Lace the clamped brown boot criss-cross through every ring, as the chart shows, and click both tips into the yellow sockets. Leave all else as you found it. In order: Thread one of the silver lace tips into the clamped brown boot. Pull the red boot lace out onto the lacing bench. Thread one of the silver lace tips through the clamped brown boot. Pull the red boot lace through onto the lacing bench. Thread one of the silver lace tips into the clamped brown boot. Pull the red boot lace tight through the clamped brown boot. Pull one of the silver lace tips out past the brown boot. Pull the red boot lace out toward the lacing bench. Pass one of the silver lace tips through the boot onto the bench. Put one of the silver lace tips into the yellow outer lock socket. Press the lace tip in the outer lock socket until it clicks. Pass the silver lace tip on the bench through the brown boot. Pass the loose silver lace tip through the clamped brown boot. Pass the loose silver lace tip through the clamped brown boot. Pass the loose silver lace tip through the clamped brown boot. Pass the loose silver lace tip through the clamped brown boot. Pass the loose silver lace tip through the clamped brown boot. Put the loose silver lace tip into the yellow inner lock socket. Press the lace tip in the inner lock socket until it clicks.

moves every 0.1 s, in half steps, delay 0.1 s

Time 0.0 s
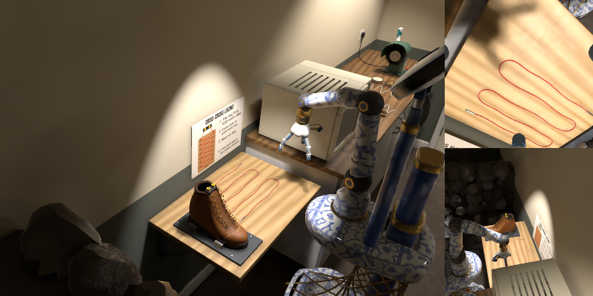C533 R597752644499600500453500412142t500418647i571541647m429541647e644659585

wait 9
R498500500
R489506507500498500500t500506500i495497500m505497500
R476512514500496500500t500512500i490494500m510494500
R455526527500492500500i490494500m510494500
R433536540500486500500t500509499i491495499m509495499
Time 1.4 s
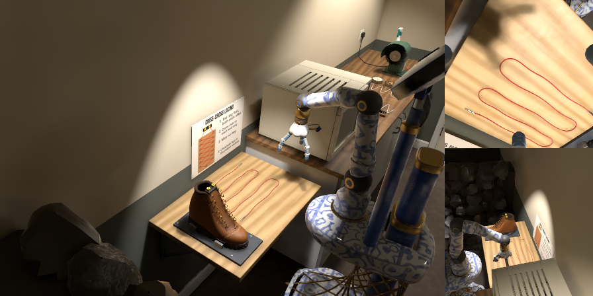C533 R595753645499600500454500411136t500424647i566538647m434538647e643659587

R412550553500482500500t500506500i491495500m509495500
R397556561500480500500t500506500i490495500m510495500
R390560565502480500500t500506500i490494500m510494500
R388562565502478501500t500507500i490494500m510494500
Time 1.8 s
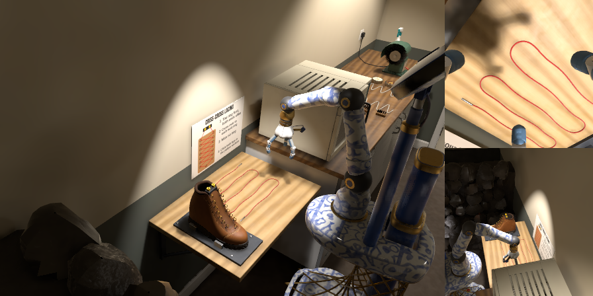C533 R578762655500600499465499406112t500434647i554531647m446531647e630665604

R387562563502478501500t500507500i490494500m510494500
R388562565502478501500t500508500i490494500m510494500
R388562565502480501500t500508500i490494496m510494496
R390560565500480502500t500509500i490494492m510494492
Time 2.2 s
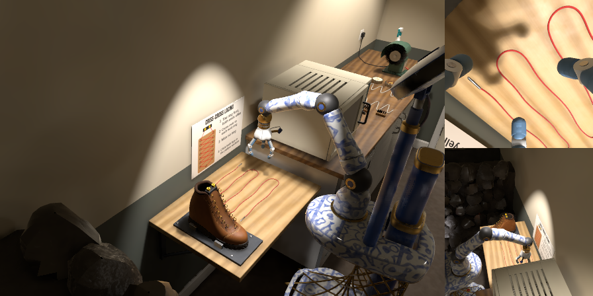C533 R555775668501600499479499402088t500443647i543525647m457525647e612681621

R403558558501482504500t500509500i490494489m510494489
R421558547503484503500t500509499i490494489m510494489
R450560530t500511494i490494493m510494493
R475562514502496501500t500512489i490495496m510495496
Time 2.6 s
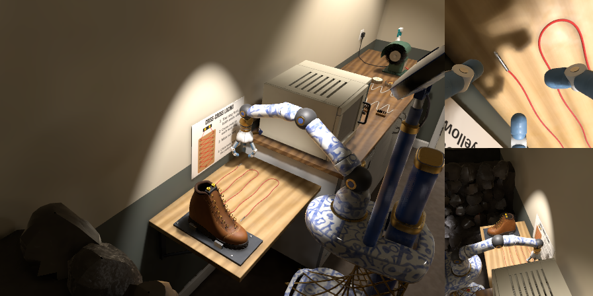C533 R535787680501600499492499400061t500453647i530517636m470517636e597706632

R491552506502498501500t500512488i492495499m508495499
R499538502t500511491i493496499m507496499
R500520500t500509496
Rt500507498i495498500m505498500
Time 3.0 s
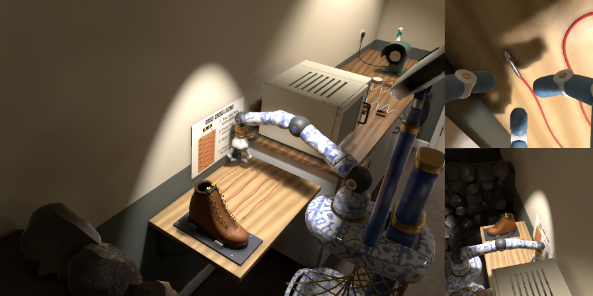C533 R531798682500600500495500400036t500468634i520511633m480511633e593715633

Rt500505499i496498500m504498500
Rt500505499
Rt500507500i499499500m501499500
Rt500505500
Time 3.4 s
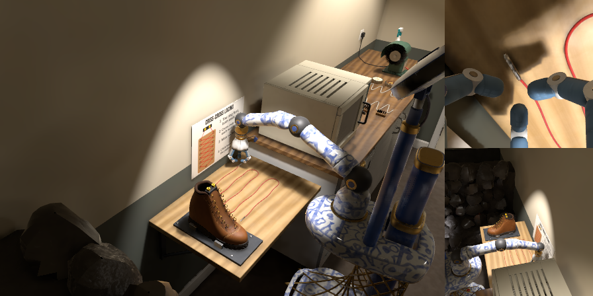C533 R531799682500600500494500400023t500476632i515509633m485509633e593715633

Rt500504500
Rt500500499i498499499m502499499
Rt500502498i495497497m505497497
Rt500500501i499500500m501500500
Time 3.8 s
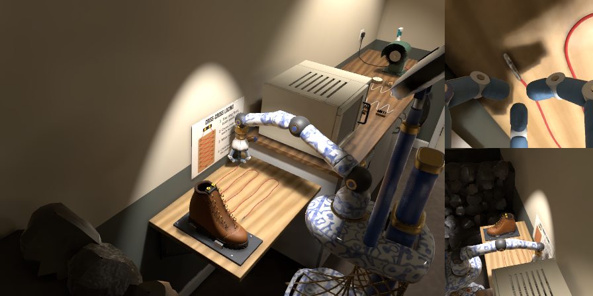C533 R531799682500600500494500400019t500481632i514508632m486508632e593715633

Rt500503499i497498498m503498498
Rt500501502i503502502m497502502
hold
Rt500500501
R500500502
R500508502500502500500
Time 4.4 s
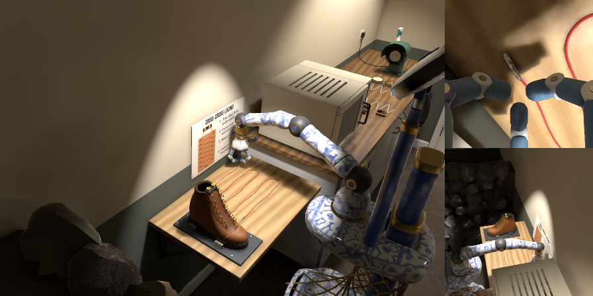C533 R531799682500600500494500400018t500483633i514508633m486508633e593715633

R499518504500504500500
R499528504500506500500
R499532504500506500500
R499528504
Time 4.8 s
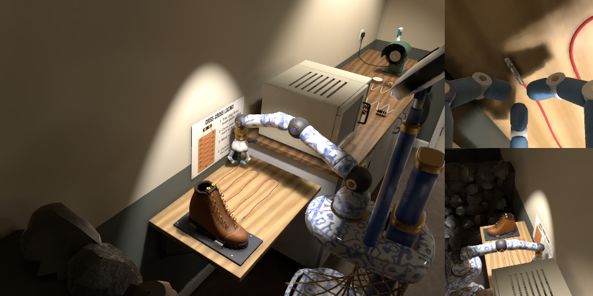C533 R531802682500600500492500400018t500483633i515509633m485509633e593717634

R499522502
hold
R500504500
hold
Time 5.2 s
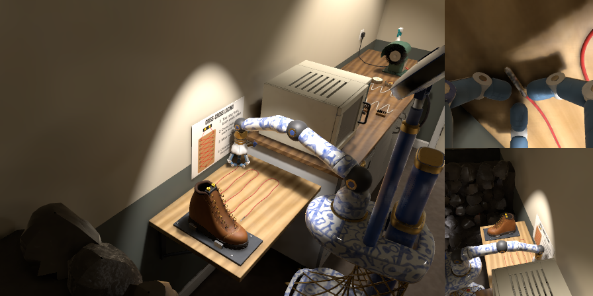C533 R531807683500600500490500400018t500483633i515509633m485509633e592721635

hold
hold
R500502500
R500506500
R500508500
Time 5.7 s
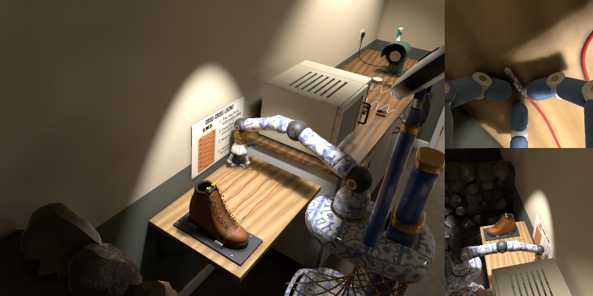C533 R531807683500600500490500400018t500483633i515509633m485509633e592721635

R502510500
R502510500
R500510500
R500500500
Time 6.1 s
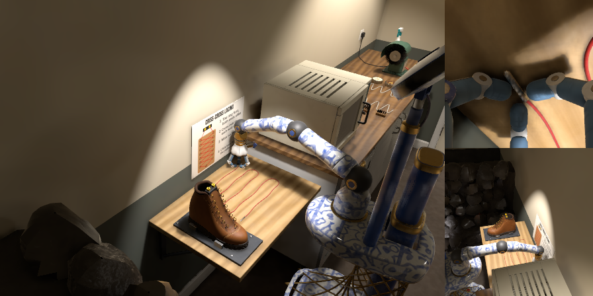C533 R531809683500600500490500400018t500483632i515509632m485509632e592721635

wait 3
R500500500
hold
Rt500505500i496497500m504497500
R501500498
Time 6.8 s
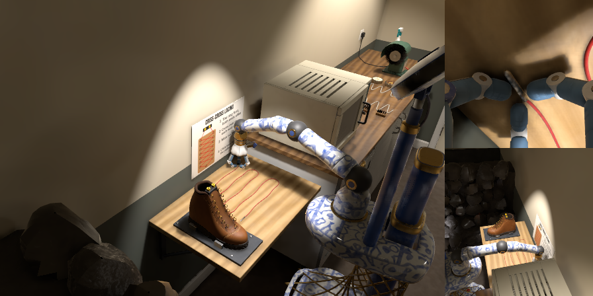C533 R531808683500600500490500400018t500483632i515509633m485509632e592721635

Rt500505500i496497500m504497500
Rt500504500i495498500m504498500
Rt500504500i496498500m504498500
Rt500504500i499500500m504498500
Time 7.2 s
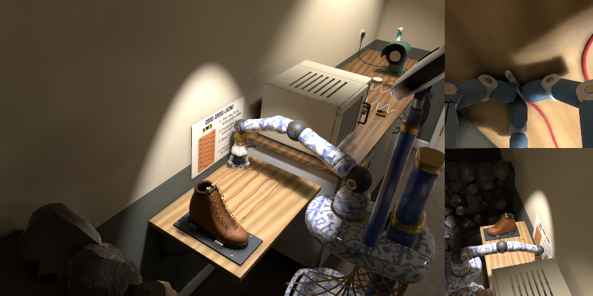C533 R531808683500600500490500400008t500489633i511506633m489506632e592721635

Rt500505500m500501500
R500502500t500506499i500500499
Rt500502498i496497497m503499498
Rt500502497i494495496m506497497
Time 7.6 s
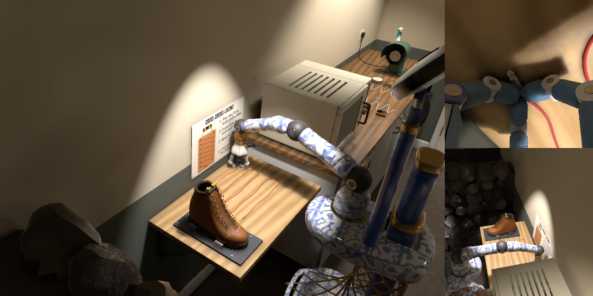C533 R531808683500600500490500400005t500492633i511507633m491505633e592721635

Rt500502497
R500492500m506497497
R500480500i494496497
R500458500
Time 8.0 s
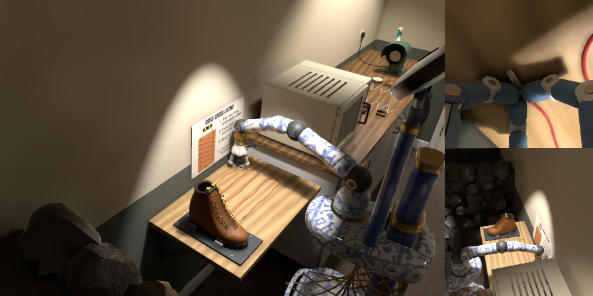C533 R531808683500600500491500400004t500491633i510506633m492503632e592721635

R500432500
R500412500500504500500
R502400500500506500500
R505396495501516504500
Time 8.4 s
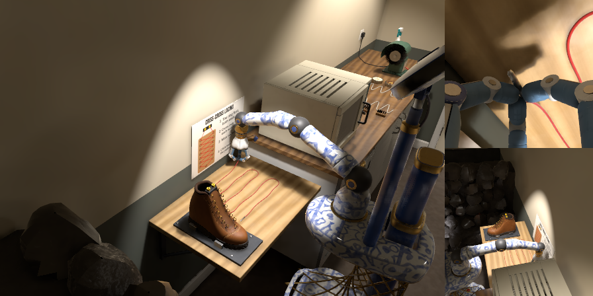C533 R531795683500600500490500401003t500491633i510506633m492503633e593714633

R510394489504532507500
R516392482505552511500
R519396475506570515500
R522398472505582519500
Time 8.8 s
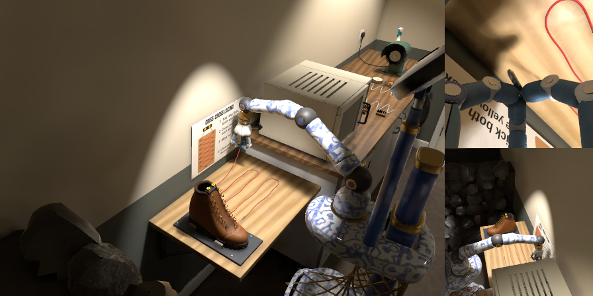C533 R533774681495600503468501405003t500491633i510506633m492503633e599699629

R526398471503588522500
R526396469500590525500
R526396469498590527500
R526396469495590530500
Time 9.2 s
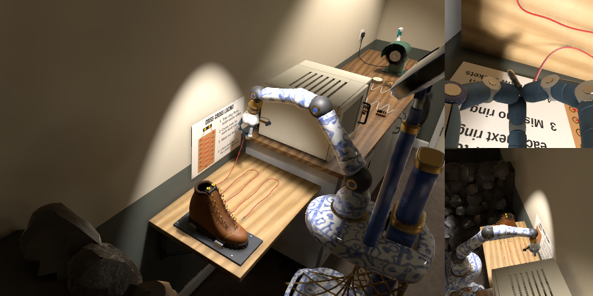C533 R538752675484598512419494441003t500491633i510506633m492503633e609680616

R526396469491590533500
R524398470489588533500
R524398470488586536500
R524398470484584539500
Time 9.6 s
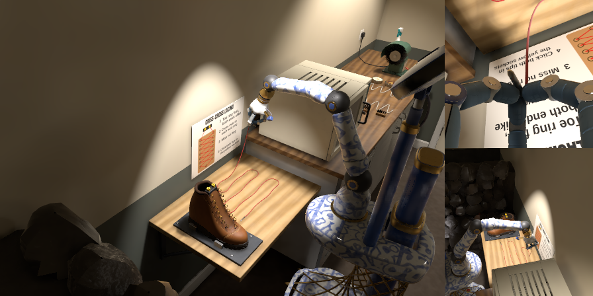C533 R543731669472594521404471501003t500491633i510506633m492503633e621667602

R526398469480584539500
R526398469479582542500
R524398470477580544500
R524398470476578545500
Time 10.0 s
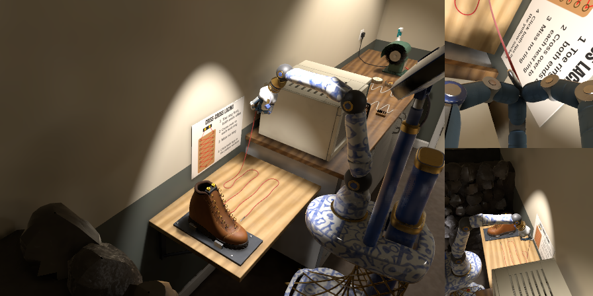C533 R548709663461587530434451557003t500491633i510506633m492503633e632661591

R524400472472576546500
R521410475474568545500
R517424477476556538500
R512442483482540529500
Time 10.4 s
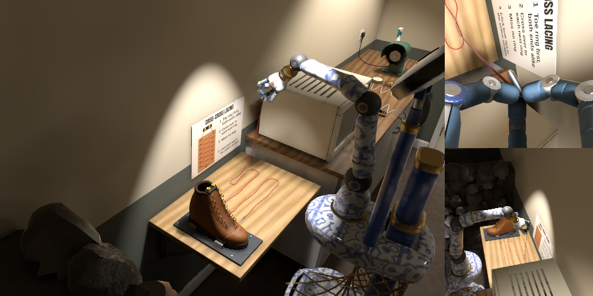C533 R552689657452579537490453588003t500491633i510506633m492503633e643659584

R508464490488526519500
R505480495493516512500
hold
R500498500
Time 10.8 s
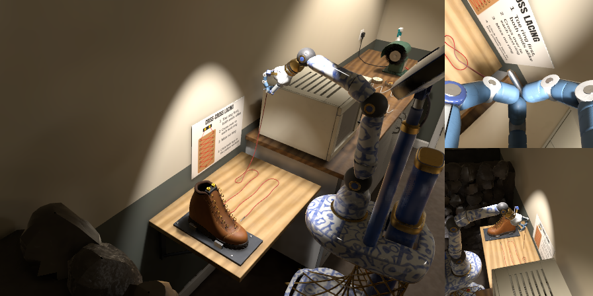C533 R554680654448575540517463591003t500491633i510506633m492503633e647658581

hold
hold
hold
hold
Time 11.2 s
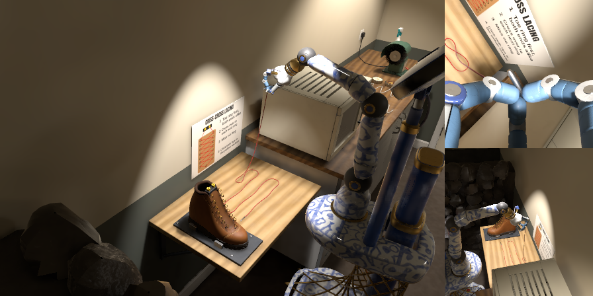C533 R554679654448575540517463591003t500491633i510506633m492503633e647658581

hold
hold
B498503500
B496508500
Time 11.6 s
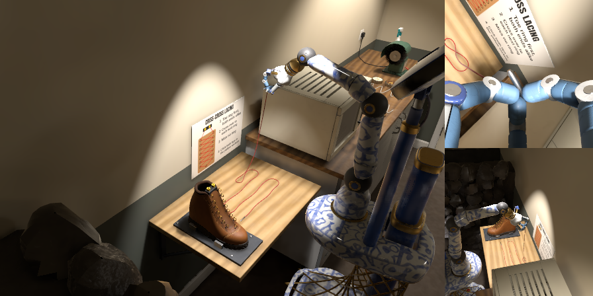C533 R554680654448575540517463591003t500491633i510506633m492503633e647658581

B493514500
B491518500
B489522500
B487526500
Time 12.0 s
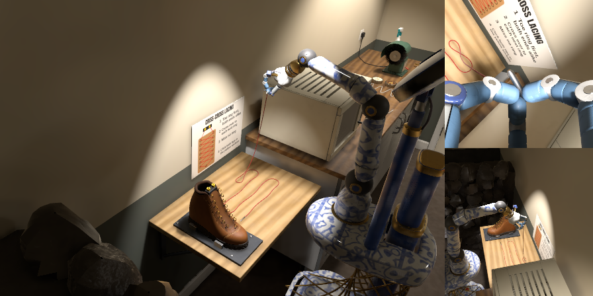C533 R554680649448575540517463591003t500491633i510506633m492503633e646658576

B485531501
B483534501
B482537501
B480539500
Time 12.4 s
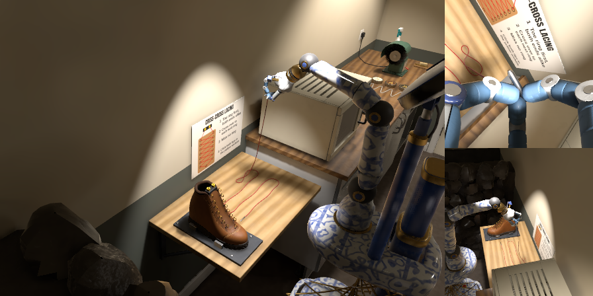C533 R553680635448575540517463591003t500491633i510506633m492503633e646658562

B480541500
B479542500
B479543501
B478543501
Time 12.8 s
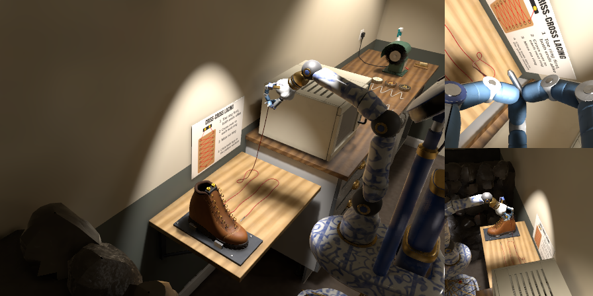C533 R553679616448575540517463591003t500491633i510506633m492503633e645658543

B478543501
B479542500
B480540500
B481538500
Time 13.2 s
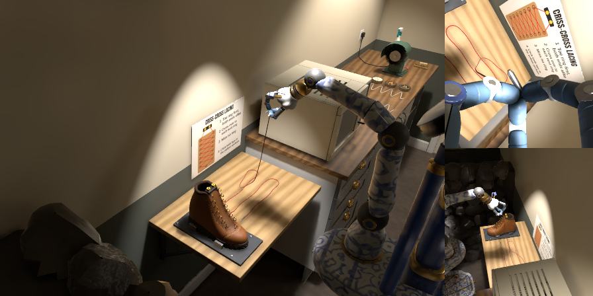C533 R552679596448575540517463591003t500491633i510506633m492503633e645658523

B482536501
B483533501
B485529500
B488525500
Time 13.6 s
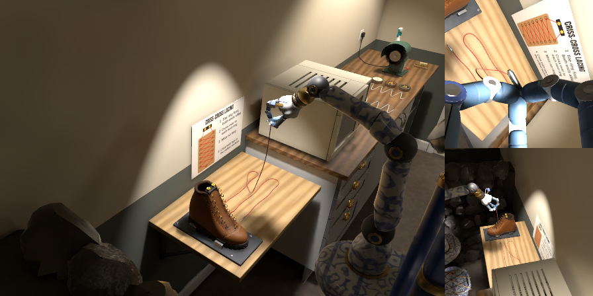C533 R551679579448575540517463591003t500491633i510506633m492503633e644658506

B490521500
B492517501
B494512500
B496507500
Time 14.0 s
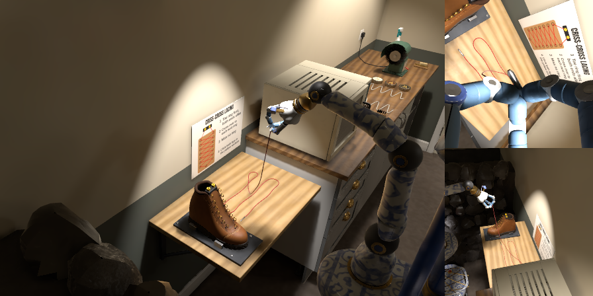C533 R551680569448575540517463591003t500491633i510506633m492503633e644658496

hold
hold
hold
hold
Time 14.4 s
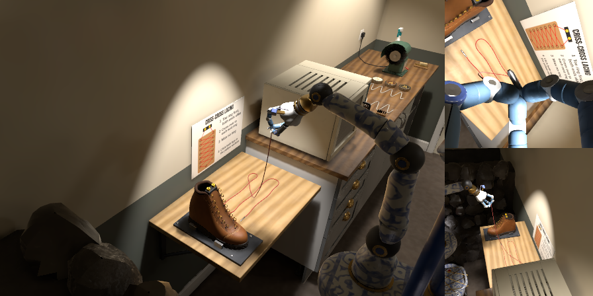C533 R551679567448575540517463591003t500491633i510506633m492503633e644658494

hold
hold
hold
R500504500
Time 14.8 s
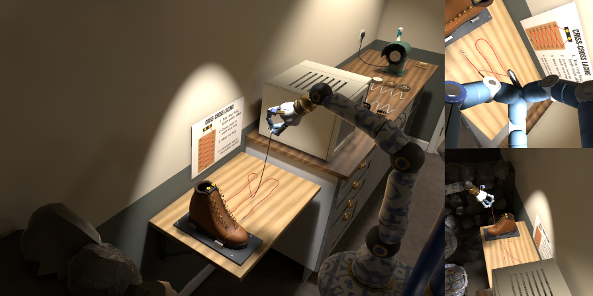C533 R551680567448575540517463592003t500491633i510506633m492503633e644658494

R500512500e500512500
R500522500e500524500
R500532500e498536500
R500540500e500540500
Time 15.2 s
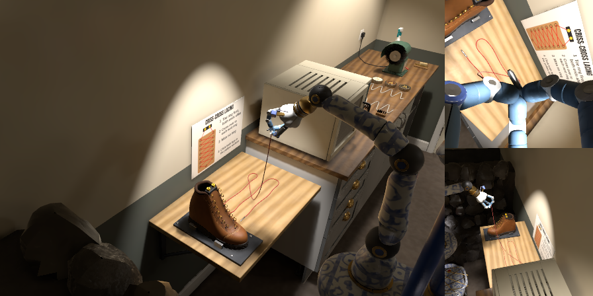C533 R551682567448575540517463592003t500491633i510506633m492503633e644661494

R500548500e502544500
R500552498e504544499
R500552500e502544500
R500546500e500544500
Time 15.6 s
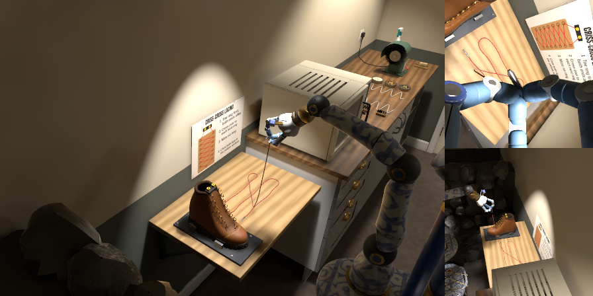C533 R551692567448575540517463591003t500491633i510506633m492503633e644669494

R500542500e500544500
R500542500e500544500
R500542500e500544500
R500542500e500544500
